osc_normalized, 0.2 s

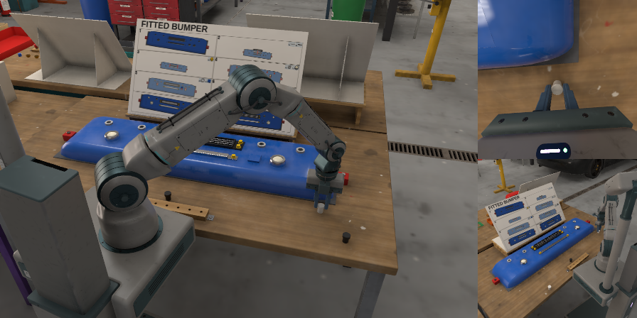R 494 -412 30, 0 0 -100, 17 -99 0, 23. Base. Camera -504 -559 890, 75 33 -57, 41 -91 0

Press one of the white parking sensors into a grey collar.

[0.006, 0.003, 0.052, 0.000, 0.000, 0.000, 1.00, 0.000, 0.000, 0.000]
